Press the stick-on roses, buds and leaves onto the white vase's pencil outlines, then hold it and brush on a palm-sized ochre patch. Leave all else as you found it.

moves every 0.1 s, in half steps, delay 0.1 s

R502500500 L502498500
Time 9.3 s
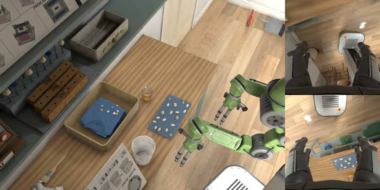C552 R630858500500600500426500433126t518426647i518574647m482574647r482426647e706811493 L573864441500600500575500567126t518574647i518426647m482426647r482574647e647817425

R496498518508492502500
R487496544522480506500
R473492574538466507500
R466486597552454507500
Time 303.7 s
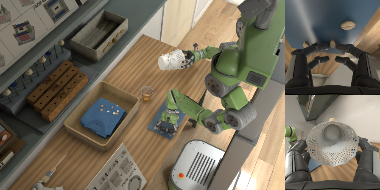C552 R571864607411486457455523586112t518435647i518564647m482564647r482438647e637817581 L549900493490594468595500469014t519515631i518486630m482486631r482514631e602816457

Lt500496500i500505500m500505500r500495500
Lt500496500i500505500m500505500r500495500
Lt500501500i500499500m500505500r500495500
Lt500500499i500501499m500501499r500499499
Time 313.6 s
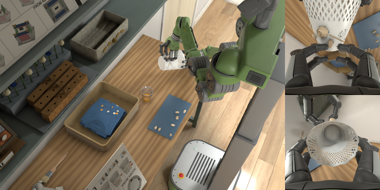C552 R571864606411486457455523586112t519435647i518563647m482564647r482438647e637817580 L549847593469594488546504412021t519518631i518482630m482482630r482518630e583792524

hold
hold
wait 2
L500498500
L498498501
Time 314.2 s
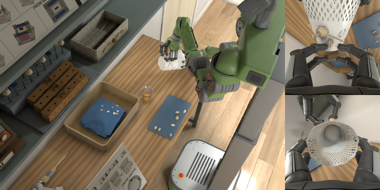C552 R571864606411486457455523586112t519435647i518563647m482564647r482438647e637817580 L549847593469594488546504412021t519518631i518482630m482482630r482518630e583792524

L498490501i500502500
L500482497i500500501
L507470486500498500500
L518468472498492501500i500499500
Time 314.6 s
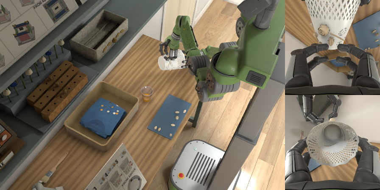C552 R571864607411486457455523586112t519436647i518564647m482564647r482438647e637817580 L548845593469594488546504412020t519518631i518483631m482482630r482518630e583791525

L535480439496484501500e517506465
R502496496497500500500 L550502410494476500500
R502496496492498496500e500508500 L551528396494472500500
R502498496484498493500e502514493 L547548397493470498500
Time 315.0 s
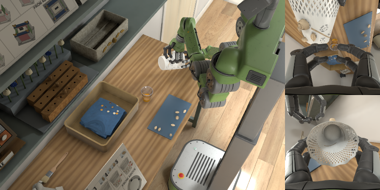C552 R571864607411486457455526586112t519436647i518564647m482564647r482438647e637817580 L557843578471594482559503419021t519518631i518482630m482482630r482518630e587793513

R500498497475496489500e501512492 L538568402493472498500
R499498498470496486500e502510493 L532578408493476498500
R499498498469494485500 L527586411495480497500
R500498497466494484500 L525586416496484495500
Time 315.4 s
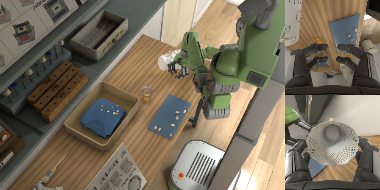C552 R571864606411486457456543579112t519436647i518564647m482564647r482438647e637819579 L563856561475593474570500429021t519518631i518482630m482482630r482518630e589798502

R502496499467496486500 L527588414497486497500
R500496497469496485500 L530588414499488498500
R502498496473496486500 L533586415501492502500
R502498496478496490500 L537586416503496500500
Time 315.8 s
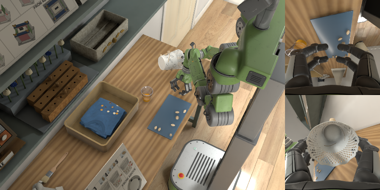C552 R571864606411486457460566563112t519436647i518564647m482564647r482438647e637817580 L570876542479593471577498436021t519518631i518482630m482482630r482518630e592808484

R500498497488498495500 L536584422503498500500
L534578435504498502500
L523560457
L512540477503498500500
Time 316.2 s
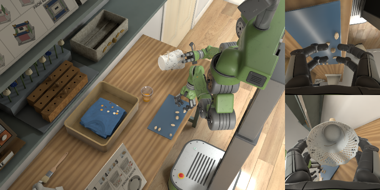C552 R571864606411487457461571559112t519436647i518564647m482564647r482438647e637817580 L576891530478594473578500437021t519518631i518482630m482482630r482518630e594812474

L505520490
L502510496
hold
hold
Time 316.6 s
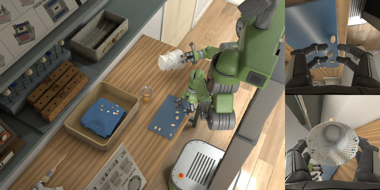C552 R571864607411487457461571559112t519436647i518564647m482564647r482438647e637817580 L577895528479594473578500438021t519518631i518482630m482482630r482518630e594814471

hold
L502502496
R503498497498500501500 L502506496
L502508499
L502508499500502500500
L502514499
